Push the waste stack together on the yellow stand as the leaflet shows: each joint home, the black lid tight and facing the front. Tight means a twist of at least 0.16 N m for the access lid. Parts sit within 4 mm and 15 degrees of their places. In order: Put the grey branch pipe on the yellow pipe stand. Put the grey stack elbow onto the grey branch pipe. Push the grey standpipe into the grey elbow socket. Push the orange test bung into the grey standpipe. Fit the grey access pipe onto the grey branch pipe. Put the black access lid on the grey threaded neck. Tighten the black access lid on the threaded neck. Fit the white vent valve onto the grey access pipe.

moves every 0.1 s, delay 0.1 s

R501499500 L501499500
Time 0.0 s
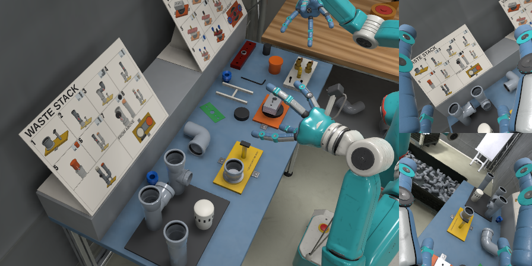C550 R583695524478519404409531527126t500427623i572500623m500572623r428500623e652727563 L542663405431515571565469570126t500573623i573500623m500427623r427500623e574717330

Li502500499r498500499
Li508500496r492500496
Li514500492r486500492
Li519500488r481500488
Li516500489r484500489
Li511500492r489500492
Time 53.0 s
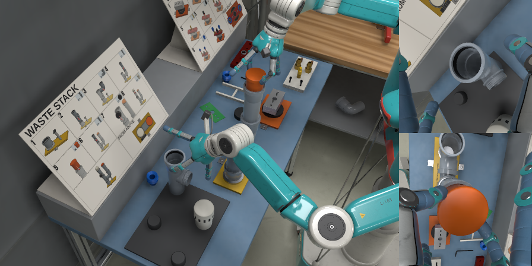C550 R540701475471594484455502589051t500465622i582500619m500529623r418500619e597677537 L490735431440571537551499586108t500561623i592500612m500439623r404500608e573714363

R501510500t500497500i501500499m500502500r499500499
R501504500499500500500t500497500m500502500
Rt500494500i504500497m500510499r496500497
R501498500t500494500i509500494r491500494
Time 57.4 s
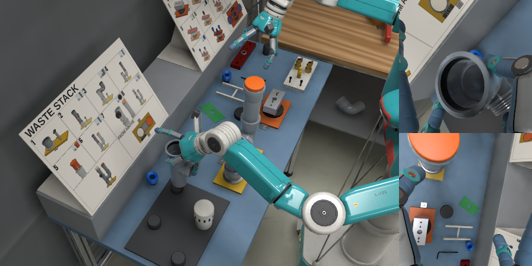C550 R540702500461587471445503584112t500437623i596500608m500562623r404500608e606686562 L484737434440571536551500586047t500533622i581500619m500472622r417500618e571712370

R503542528494494509500 L532463491
R501544522495494508500 L535464492i497500501m500547462r504500502
R499546517495494507500 L537466492
R498543512496495506500 L539467492
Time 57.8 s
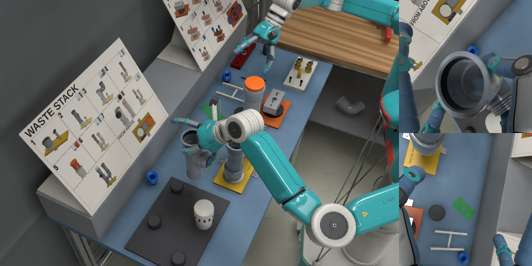C550 R541720512454579460437503578112t500437623i596500608m500562623r404500608e618701577 L497722431440571536551500586047t500533622i576500622m500472622r422500620e572708360

R498538509497496506500 L539469493
R498529505497497505500 L540470495
R498521502497498504500 L541471496
R499510501 L539475499e502491494
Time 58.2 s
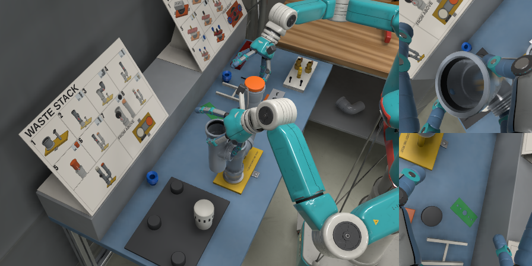C550 R540737515450573453432501574112t500437623i596500608m500562623r404500608e626713580 L513709429440571536551500586047t500533622i576500622m500472622r424500622e575703352

L534480501e500493499
L526486505499501499500
L518492506
L510496505
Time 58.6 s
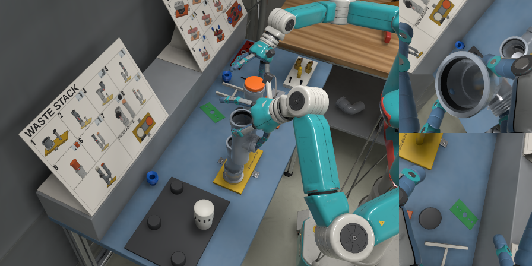C550 R540740516449571451432501573112t500437623i596500608m500562623r404500608e627715580 L528700429440572536552500586047t500533622i576500622m500472622r424500622e575700351

hold
hold
hold
L499500511501500501500
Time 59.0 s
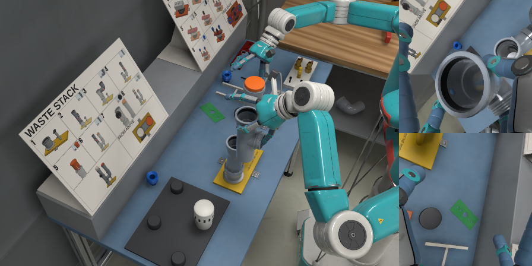C550 R540740516449571451432501573112t500437623i596500608m500562623r404500608e627715580 L530700430441572536552500585047t500533622i576500622m500472622r424500622e574699351

L498502523501500502500
R501499500 L496504533
L495505536501501503500
L497506529
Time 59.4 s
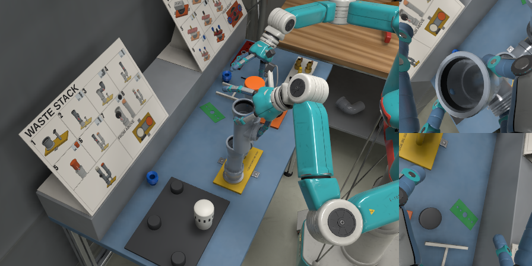C550 R540740516449571451432501573112t500437623i596500608m500562623r404500608e627715580 L528702441440571537552500585047t500533622i576500622m500472622r424500622e572700358

L499506518
L500506508500500501500
L500507502m500548461
L501509500
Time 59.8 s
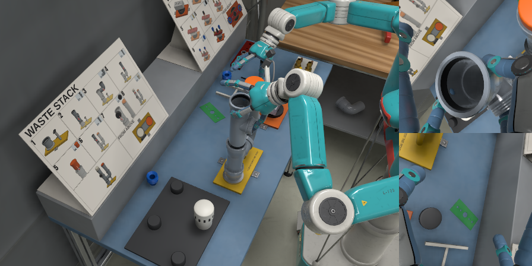C550 R540740516449571451432501573112t500437623i596500608m500562623r404500608e627715580 L527705448438569537553501585047t500533622i576500622m500472622r424500622e570701365

L502509499
L502505500
hold
L501499500
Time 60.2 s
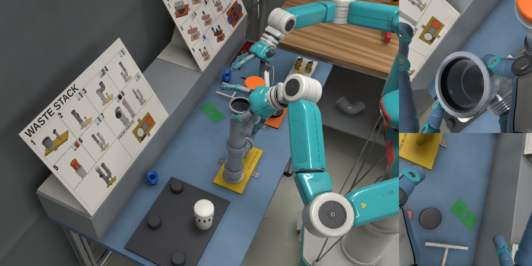C550 R540740516449571451432501573112t500437623i596500608m500562623r404500608e627715580 L527708448438569537553502585047t500533622i576500622m500472622r424500622e570703364

hold
L501500500
L501506500
L500512500
L500515500
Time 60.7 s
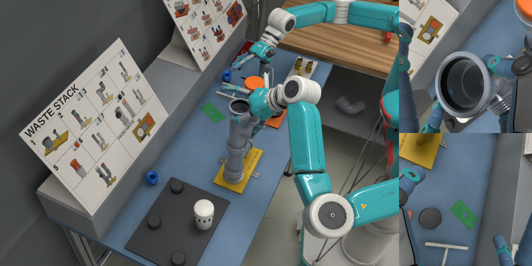C550 R540740516449571451432501573112t500437623i596500608m500562623r404500608e627715580 L527711448438569537553502585047t500533622i576500622m500472622r424500622e570704364

L501514500
L502514500
L502513500e504513498
L501511500
